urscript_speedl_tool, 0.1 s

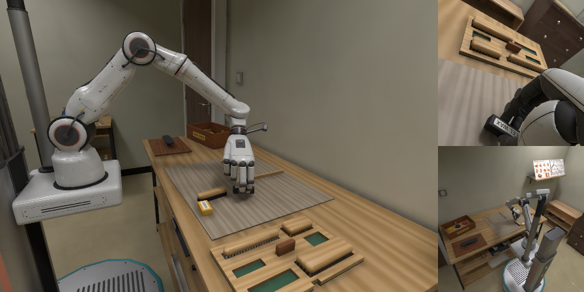R 97 389 754, 0 100 0, 1 0 -100, 17, tips 22 47 176, 33 85 178, 9 86 178, -14 58 81, -31 59 73. Base. Camera 440, 0 29 96, 100 -1 0

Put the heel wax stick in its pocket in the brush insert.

speedl(in_tool([-0.028, 0.251, -0.066, 0.01, -0.01, -0.36]), a=5)
rq_move(251)
set_thumb([0.000, 0.000, 0.000])
set_index([0.000, 0.000, 0.000])
set_middle([0.000, 0.000, 0.000])
set_ring([0.000, 0.000, 0.000])
set_little([0.000, 0.000, 0.000])
set_base([0.000, 0.000, 0.00])
